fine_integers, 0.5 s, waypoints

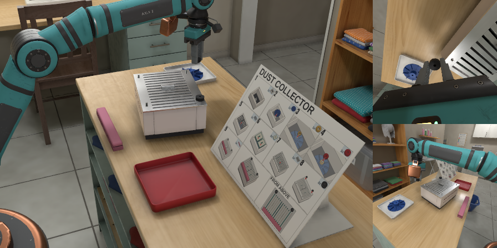R 883 -280 156, -1 0 -100, -96 -27 1, 26. Camera -144 -1240 775, 60 59 -54, 70 -71 1
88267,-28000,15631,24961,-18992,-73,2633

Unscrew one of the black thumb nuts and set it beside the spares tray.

92745,-28229,11952,15306,-27448,23,12
